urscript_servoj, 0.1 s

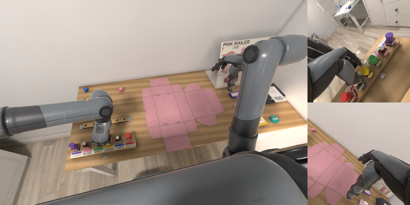R joints 6 16 23 138 26 -111 -2, 436 -382 321, 0 0 -100, 100 0 0, 96, tips 17 -13 122, 29 106 123, 6 107 125, -18 107 121. L joints 59 57 -86 120 91 -89 -128, 364 168 104, 9 -5 -99, 92 -37 10, 17, tips 16 -24 124, 26 -69 125, 6 -44 66, -13 -41 59. Torso joints 770. Base. Camera 119 -15 712, 54 -12 -83, -21 -98 0
servoj([0.1055, 0.2754, 0.4097, 2.4111, 0.4477, -1.9353, -0.0377]) # right
rq_move(0) # right
set_thumb([0.017, -0.013, 0.122]) # right
set_index([0.029, 0.106, 0.123]) # right
set_middle([0.006, 0.107, 0.125]) # right
set_ring([-0.018, 0.107, 0.121]) # right
servoj([1.0298, 0.9951, -1.4923, 2.0893, 1.5884, -1.5581, -2.2273]) # left
rq_move(211) # left
set_thumb([0.016, -0.024, 0.124]) # left
set_index([0.026, -0.069, 0.125]) # left
set_middle([0.006, -0.044, 0.066]) # left
set_ring([-0.013, -0.041, 0.059]) # left
set_torso([0.770])
set_base([0.000, 0.000, 0.0000])

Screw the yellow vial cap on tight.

servoj([0.1052, 0.2753, 0.4097, 2.4121, 0.4475, -1.9361, -0.0376]) # right
servoj([0.9589, 1.0690, -1.3959, 2.0577, 1.7087, -1.4158, -1.9332]) # left
rq_move(206) # left
set_thumb([0.017, -0.022, 0.123]) # left
set_index([0.025, -0.070, 0.125]) # left
set_middle([0.006, -0.043, 0.073]) # left
set_ring([-0.013, -0.040, 0.065]) # left
set_base([0.000, 0.000, 0.0004])
